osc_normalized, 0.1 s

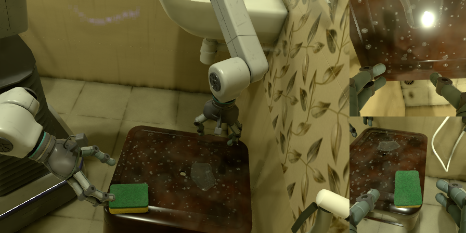R 607 128 596, 47 58 -66, 81 -58 7, 90, tips 0 -54 146, 12 53 147, -12 53 147. L 639 469 550, -6 14 -99, -82 -57 -2, 70, tips 0 44 146, 12 -43 147, -12 -43 147. Camera 985 -40 1182, -52 50 -69, 65 76 7

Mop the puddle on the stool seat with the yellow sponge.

[0.000, 0.000, 0.000, 0.000, 0.000, 0.000, -0.44, 0.000, 0.000, 0.000, 0.000, 0.000, 0.000, 0.000, 0.000, 0.000, 0.001, -0.004, -0.030, 0.000, 0.000, 0.000, -0.11, 0.000, 0.000, 0.000, 0.000, 0.000, 0.000, 0.000, 0.000, 0.000]
